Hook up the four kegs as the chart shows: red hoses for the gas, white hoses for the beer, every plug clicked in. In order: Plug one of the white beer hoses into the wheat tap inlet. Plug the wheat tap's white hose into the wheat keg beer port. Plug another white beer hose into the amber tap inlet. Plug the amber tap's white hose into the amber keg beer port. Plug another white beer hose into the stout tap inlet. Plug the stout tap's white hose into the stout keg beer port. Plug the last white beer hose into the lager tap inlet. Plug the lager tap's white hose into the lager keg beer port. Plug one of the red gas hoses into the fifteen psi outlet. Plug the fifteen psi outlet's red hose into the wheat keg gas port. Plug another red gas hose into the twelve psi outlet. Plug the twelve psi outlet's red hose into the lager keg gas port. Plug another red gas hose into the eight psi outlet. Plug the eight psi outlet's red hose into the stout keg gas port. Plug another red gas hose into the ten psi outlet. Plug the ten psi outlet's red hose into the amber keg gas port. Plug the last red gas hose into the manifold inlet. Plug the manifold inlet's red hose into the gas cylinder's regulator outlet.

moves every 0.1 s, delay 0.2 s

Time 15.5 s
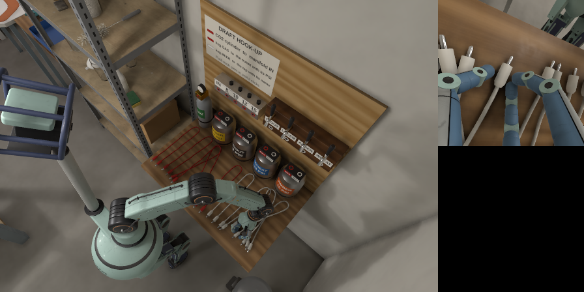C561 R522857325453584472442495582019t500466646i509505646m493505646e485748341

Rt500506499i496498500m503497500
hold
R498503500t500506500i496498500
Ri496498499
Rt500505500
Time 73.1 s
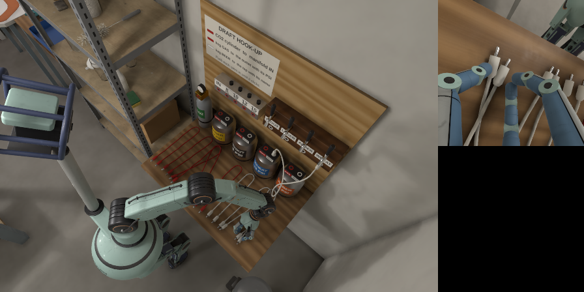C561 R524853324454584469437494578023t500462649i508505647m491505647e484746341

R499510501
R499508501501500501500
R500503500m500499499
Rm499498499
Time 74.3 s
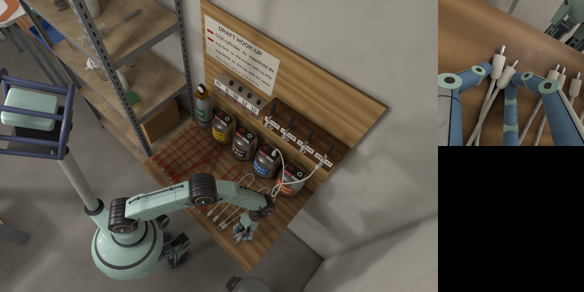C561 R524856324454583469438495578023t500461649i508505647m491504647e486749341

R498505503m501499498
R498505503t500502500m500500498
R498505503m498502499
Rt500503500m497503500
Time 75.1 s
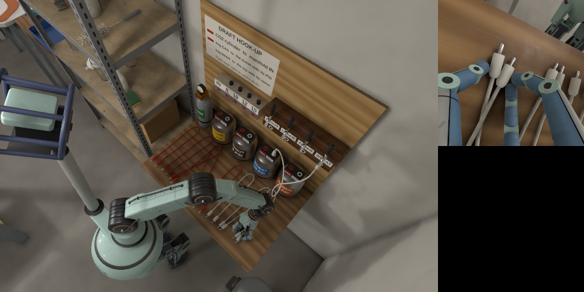C561 R524856325455583469438496579027t500457649i508505647m490506646e485748342

R496505503
R496505502t500502501
hold
Rt500503500
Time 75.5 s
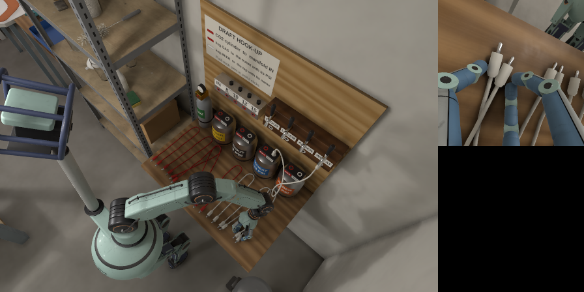C561 R523856325455584468438496579028t500454649i508505647m491505646e485748342

Rt500503500
Rt500514497i496497500m504498500
R498504500t500513497
R498503501i496497500m504497500
Rt500507498i495497497m504497497
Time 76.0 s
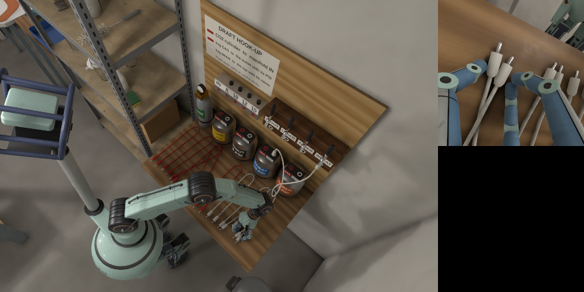C561 R523856325455584468438496578027t500455649i508505647m492505647e485747342

Rt500516495i484491488m515491489
R499502500t500525492i475486479m524485480
Rt500528489i472484475m527484476
Rt500527490i473484476m527484477
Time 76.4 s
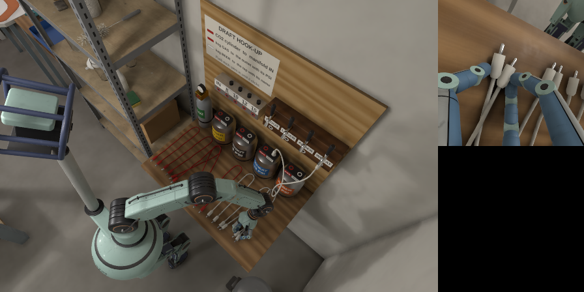C561 R523856325454584469438495578019t500461647i506503647m494504646e485748342

hold
hold
hold
hold
Ri474483476m526484477
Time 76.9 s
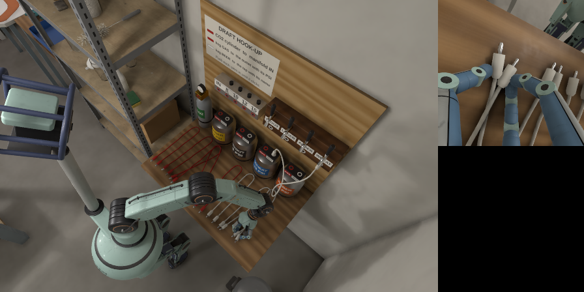C561 R523857325454583470438494578017t500464646i505504646m495504646e485748342

Rm525484477
Ri475483476
R499500500i476483476m524484477
Rm523484477
Ri477483477
Ri478483477m522484478
Rm521484479
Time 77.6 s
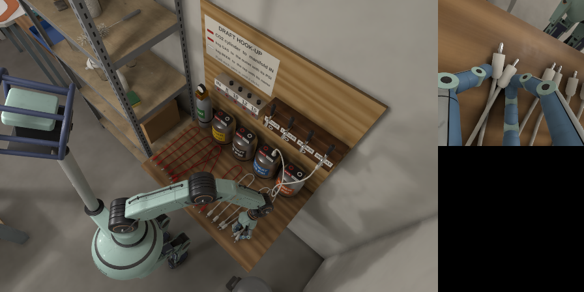C561 R522856326454584470438494578017t500463646i505505646m495503645e485748342

Ri479483478
Ri480483479m520485480
Rm519485480
Ri481483479
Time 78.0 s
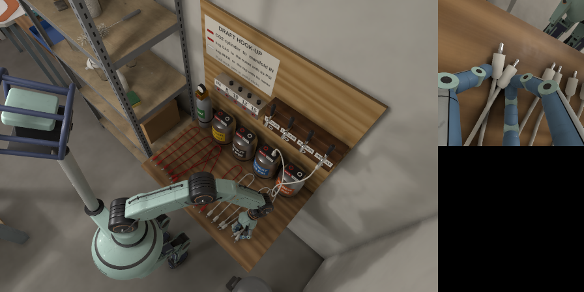C561 R522856326454584470438494578017t500463646i505505644m495503644e485748342

Rm518485481
Ri480485482m519487483
Rt500509497i486492490m514497493
R500500500t500507498i486493492m513498494
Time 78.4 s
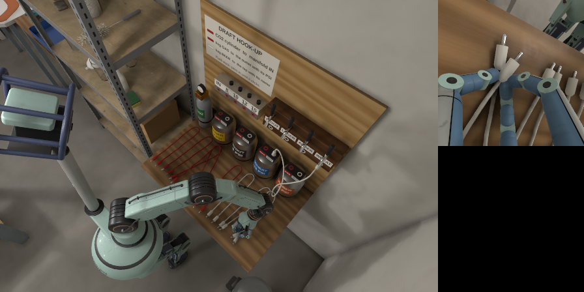C561 R522856326454584470438494578009t500474643i504499641m495495639e485748342

Rm514498494
Ri484492491m515498493
Rt500508497i484492490
Rt500504499i486493492m513500495
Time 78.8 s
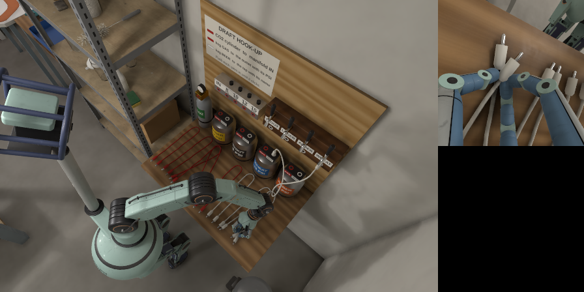C561 R522856326454583470438494578009t500474644i504500643m495495641e485748342

Rt500500501i490496495m509502498
Rt500496502i494498499m504505502
Rt500497501m505505501
Rt500498501i492496497m506504500
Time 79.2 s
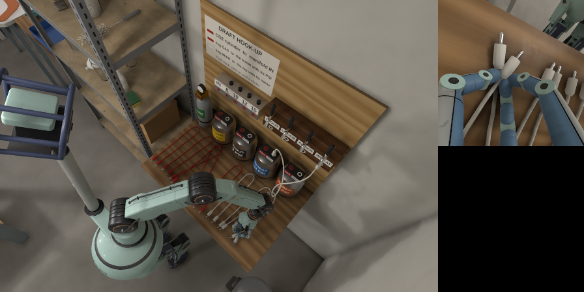C561 R522856326454583470438494578009t500475644i505501645m496494642e485748342

Rt500501500i490495495m509502498
Rt500501502i495498500m503505503
Rt500501502m504505502
Rt500502501
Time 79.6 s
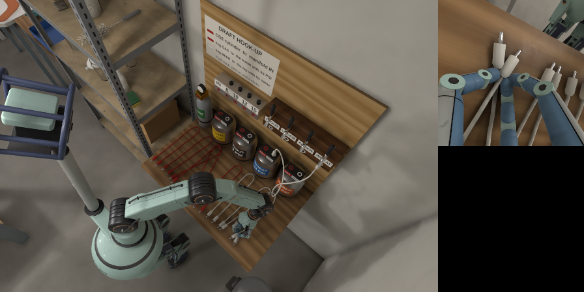C561 R522856326454583470438494578009t500474645i505502647m496495645e485748342

Rt500504501
Rt500504500
Rt500505500
Rt500506500
